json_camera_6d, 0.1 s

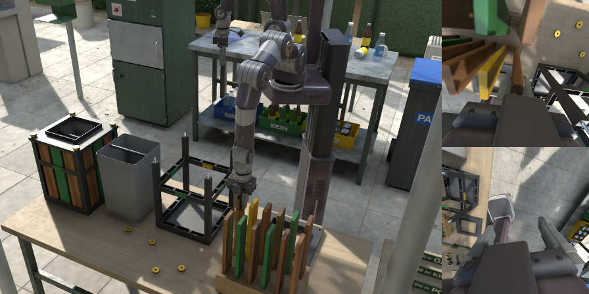R 6 -425 2078, -2 86 52, -1 -52 86, 94. L 73 212 1591, -2 85 52, -90 -24 36, 20. Base. Camera 1323, 2 -86 -51
{"right": {"position": [0.006, -0.425, 2.078], "rotation": [-1.000, -0.010, -0.020, -0.012, -0.516, 0.856], "gripper": 0.094}, "left": {"position": [0.073, 0.212, 1.591], "rotation": [-0.437, 0.462, -0.772, -0.900, -0.240, 0.365], "gripper": 0.020}, "base": [0.000, 0.000, 0.000]}

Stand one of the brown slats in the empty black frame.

{"right": {"position": [0.007, -0.425, 2.078], "rotation": [-1.000, -0.011, -0.021, -0.012, -0.515, 0.857], "gripper": 0.094}, "left": {"position": [0.074, 0.180, 1.572], "rotation": [-0.437, 0.459, -0.774, -0.899, -0.241, 0.365], "gripper": 0.000}, "base": [0.000, 0.000, 0.000]}
